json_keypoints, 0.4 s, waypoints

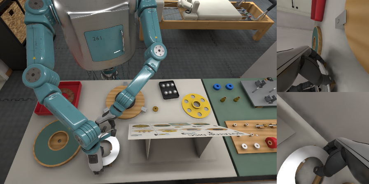R 632 -202 34, -27 10 -96, 89 -35 -29, 44, tips 15 18 124, 21 80 126, 4 75 125. L 530 -160 24, 57 -24 -79, 35 94 -3, 30, tips 18 -15 124, 16 -78 125, 6 -43 74. Base. Camera 789 -115 736, -50 25 -83, 40 92 3
{"right": {"points": [665.0, -214.5, 148.9, 603.6, -191.4, 43.5, 660.8, -213.5, 24.8], "thumb": [15.2, 18.2, 124.3], "index": [21.4, 79.5, 125.8], "middle": [4.2, 75.1, 124.8]}, "left": {"points": [461.7, -131.1, 118.1, 538.9, -136.5, 23.0, 521.4, -183.3, 24.7], "thumb": [17.8, -15.5, 124.2], "index": [15.7, -77.6, 125.2], "middle": [6.3, -43.4, 74.5]}, "base": [0.0, 0.0, 0.000]}

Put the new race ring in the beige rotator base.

{"right": {"points": [662.3, -213.2, 173.6, 603.2, -191.0, 67.3, 656.1, -211.3, 50.2], "thumb": [15.5, 18.5, 124.3], "index": [20.5, 69.1, 124.9], "middle": [4.2, 74.9, 125.8]}, "left": {"points": [462.7, -131.6, 143.2, 539.7, -138.3, 48.4, 523.1, -183.0, 50.0], "thumb": [12.8, -17.5, 124.3], "index": [15.2, -76.9, 125.1], "middle": [6.2, -43.7, 74.4]}, "base": [0.0, 0.1, 0.000]}
